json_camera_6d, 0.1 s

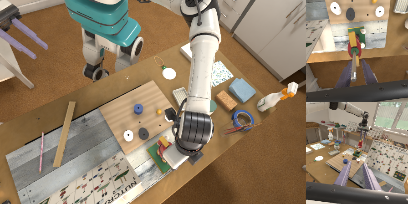R -386 -175 550, 75 62 25, -49 76 -42, 40. L 90 201 553, 1 57 82, 79 -51 34, 32. Base. Camera 801, 11 -42 -90
{"right": {"position": [-0.386, -0.175, 0.550], "rotation": [0.450, -0.197, -0.871, -0.487, 0.764, -0.424], "gripper": 0.040}, "left": {"position": [0.090, 0.201, 0.553], "rotation": [-0.615, -0.643, 0.456, 0.788, -0.511, 0.343], "gripper": 0.032}, "base": [0.000, 0.000, 0.000]}

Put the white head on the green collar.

{"right": {"position": [-0.386, -0.175, 0.550], "rotation": [0.450, -0.197, -0.871, -0.487, 0.764, -0.424], "gripper": 0.040}, "left": {"position": [0.088, 0.195, 0.550], "rotation": [-0.615, -0.643, 0.457, 0.789, -0.510, 0.343], "gripper": 0.032}, "base": [0.000, 0.000, 0.000]}
